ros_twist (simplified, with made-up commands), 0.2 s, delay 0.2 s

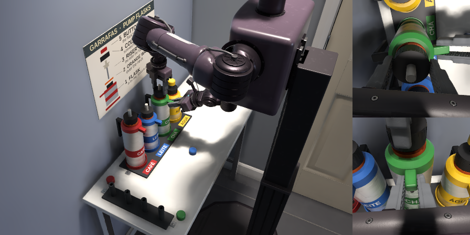R 420 -97 207, 87 1 -49, 2 -100 0, 17. L 482 -98 262, 0 0 -100, -97 23 0, 54. Base. Camera -117 863 1111, 35 -65 -67, -88 -47 0

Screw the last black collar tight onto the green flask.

right_twist: {linear: {x: 0.001, y: -0.010, z: 0.004}, angular: {x: 0.00, y: 0.00, z: 0.00}}
right_gripper: {position: 0.000}
left_twist: {linear: {x: -0.003, y: 0.006, z: -0.002}, angular: {x: -0.01, y: 0.00, z: -2.02}}
left_gripper: {position: 0.044}
cmd_vel: {linear: {x: 0.000, y: 0.000}, angular: {z: 0.00}}
